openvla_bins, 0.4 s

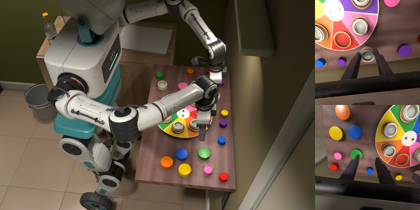R 175 106 1206, 7 64 77, 11 -77 63, 50. L 256 -45 1367, 13 64 76, 10 -77 63, 44. Base. Camera 1094, 0 -64 -77

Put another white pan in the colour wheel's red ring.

140 189 98 130 121 133 100 98 156 103 128 128 128 72 128 128 128
